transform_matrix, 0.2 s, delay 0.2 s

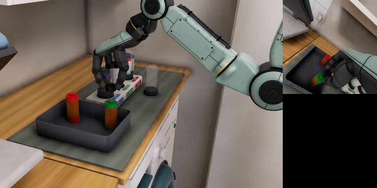R 532 161 163, 1 0 -100, 95 32 1, 24, tips 19 32 149, 31 75 150, 8 75 150, -13 49 71. Camera -35 692 474, 59 -70 -41, -75 -66 4
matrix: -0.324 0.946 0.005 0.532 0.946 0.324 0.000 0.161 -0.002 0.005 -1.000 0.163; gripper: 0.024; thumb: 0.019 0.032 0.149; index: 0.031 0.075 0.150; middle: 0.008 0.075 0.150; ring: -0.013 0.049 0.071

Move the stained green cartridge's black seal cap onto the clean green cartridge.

matrix: -0.268 0.963 0.001 0.586 0.963 0.268 0.003 0.102 0.002 0.002 -1.000 0.198; gripper: 0.009; thumb: 0.021 0.046 0.146; index: 0.029 0.066 0.148; middle: 0.008 0.070 0.148; ring: -0.014 0.050 0.067
